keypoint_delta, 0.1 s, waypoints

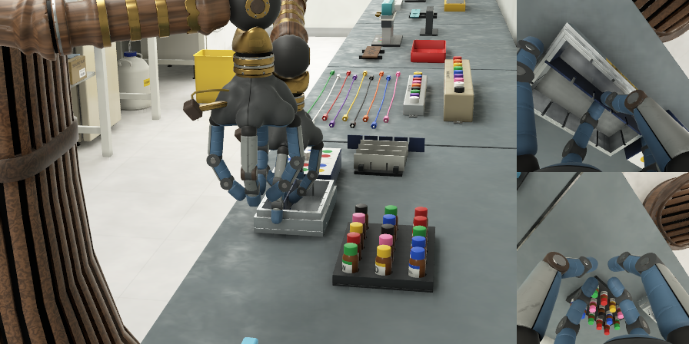R -12 432 1242, 0 100 0, 14 0 99, 29, tips 0 -24 179, 24 0 179, 0 24 178, -24 0 178. L 49 579 1631, -1 100 3, -97 -2 22, 0, tips 0 9 178, 116 0 177, 0 -9 178, -116 0 177. Camera 625, -1 31 95, 100 2 0

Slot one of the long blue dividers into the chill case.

R500500500501500505500500496i500500500m500500500r500500500 L501501501494500501506500498t500505499i500500500m500495500r500500500
